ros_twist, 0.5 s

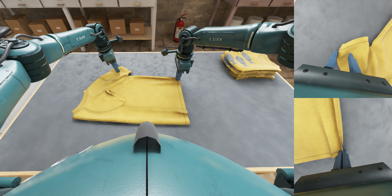R 568 -160 862, 0 0 -100, 100 0 0, 2. L 654 170 856, 8 -24 -97, -94 -33 0, 33. Base. Head 0 52. Camera 104 0 1282, 62 0 -79, 0 -100 0

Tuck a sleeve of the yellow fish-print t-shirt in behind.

right_twist: {linear: {x: 0.000, y: 0.000, z: 0.000}, angular: {x: 0.00, y: 0.00, z: 0.00}}
right_gripper: {position: 0.000}
left_twist: {linear: {x: -0.003, y: -0.002, z: -0.004}, angular: {x: 0.00, y: 0.00, z: 0.00}}
left_gripper: {position: 0.028}
cmd_vel: {linear: {x: 0.000, y: 0.000}, angular: {z: 0.000}}
head: {pan: 0.00, tilt: 0.00}
